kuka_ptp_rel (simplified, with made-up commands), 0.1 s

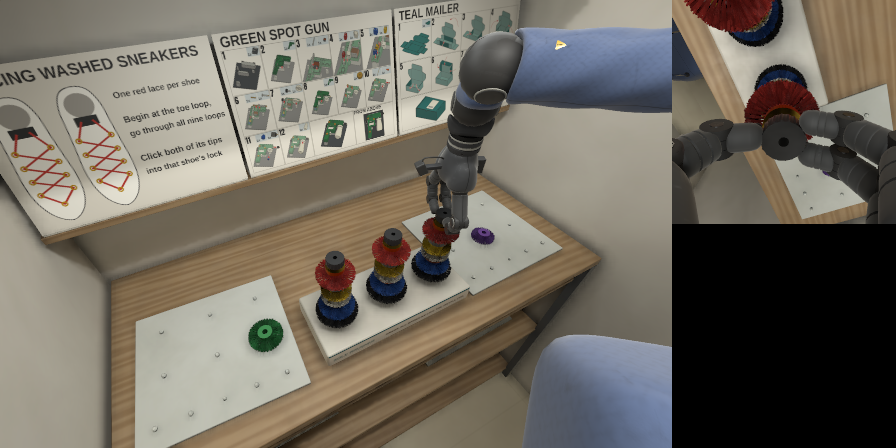R joints 135 21 -106 108 -78 38 164, 641 -1 1044, 3 0 -100, 98 21 3, 28, tips 0 -28 158, 15 22 159, -15 23 159. Torso joints 448. Base. Camera 65 141 1542, 72 13 -68, 15 -99 -2

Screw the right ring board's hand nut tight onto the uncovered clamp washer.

PTP_REL {A1 0.51, A2 -0.17, A3 -0.60, A4 0.06, A5 0.56, A6 0.19, A7 -1.32}
GRIP(25.4)
SET_thumb({thumb_x 0.0, thumb_y -3.5, thumb_z 1.0})
SET_index({index_x 0.0, index_y 3.0, index_z 1.1})
SET_middle({middle_x 0.0, middle_y 2.0, middle_z 0.5})
